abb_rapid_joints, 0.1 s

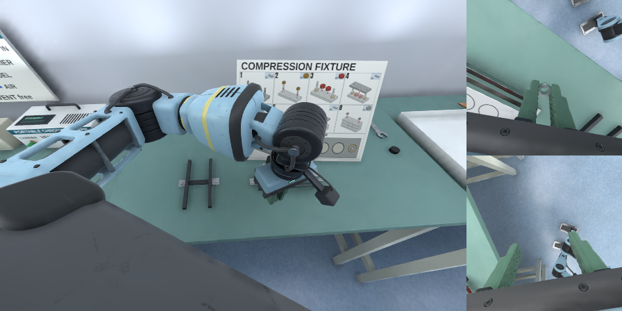R joints 120 85 -76 133 101 -101 -70, 343 -374 171, 1 0 -100, -87 -49 0, 68. L joints 107 18 -81 110 -98 98 139, 414 24 79, -1 0 -100, -75 66 0, 16. Torso joints 393. Base. Head 25 50. Camera 189 32 472, 59 27 -76, 42 -91 0
T_ROB_R: MoveAbsJ [119.6,85.1,-75.7,133.3,100.7,-101.4,-70.0], vmax, fine, tool0;
T_ROB_R: g_MoveTo 67.7;
T_ROB_L: MoveAbsJ [107.1,18.3,-81.3,109.8,-97.7,98.3,138.8], vmax, fine, tool0;
T_ROB_L: g_MoveTo 16.1;
Set_torso [392.7];
Set_base [0.0,0.0,0.0];
Set_head [24.7,49.8];

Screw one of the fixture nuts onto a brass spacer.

T_ROB_R: MoveAbsJ [119.6,85.1,-75.7,133.3,100.7,-101.3,-70.0], vmax, fine, tool0;
T_ROB_L: MoveAbsJ [108.5,14.2,-80.2,100.7,-97.8,98.6,142.7], vmax, fine, tool0;
T_ROB_L: g_MoveTo 0.2;
Set_base [0.0,0.1,0.0];
Set_head [24.6,49.8];
